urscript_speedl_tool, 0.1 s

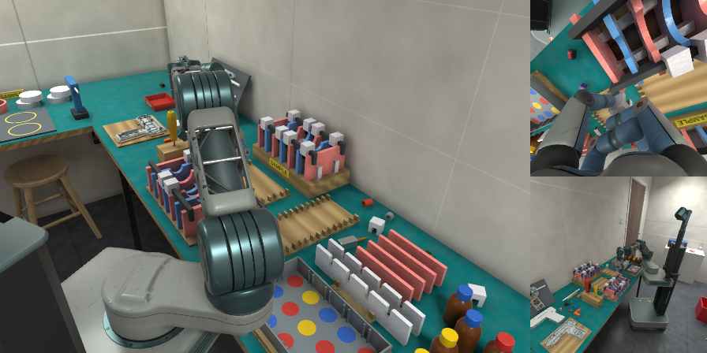R -81 546 885, 20 97 -9, 66 -7 74, 29, tips 0 -20 158, -14 0 132, 0 28 159, 23 0 97. Base. Camera 699, 0 53 85, 100 -1 0

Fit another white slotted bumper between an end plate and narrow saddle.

speedl(in_tool([0.069, -0.025, 0.003, 0.02, 0.01, 0.09]), a=5)
rq_move(215)
set_thumb([0.000, 0.000, 0.000])
set_index([0.000, 0.000, 0.000])
set_middle([0.000, 0.000, 0.000])
set_ring([0.000, 0.000, 0.000])
set_base([0.000, 0.000, 0.00])
